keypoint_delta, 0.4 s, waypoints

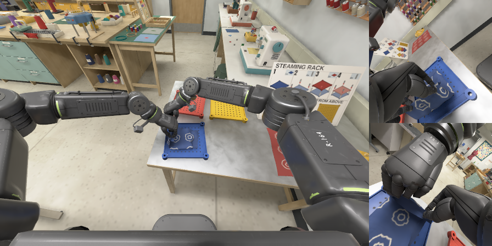R -58 462 395, 0 100 -10, -100 0 4, 0, tips 13 30 105, 14 42 105, 5 38 53, -8 36 47, -18 35 43. L -58 463 314, 0 100 0, -100 0 0, 0, tips 12 -35 105, 14 -47 105, 6 -38 53, -9 -36 47, -18 -35 43. Base. Head 0 50. Camera 565, 0 77 64, 100 0 0

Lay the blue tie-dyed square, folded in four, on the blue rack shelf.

R564517500500500500500500500t501514495i503487494m500500500r500500500l500500500 L564517499499500500499500500t501488496i501510496m500500500r500500500l501501501 B500500500
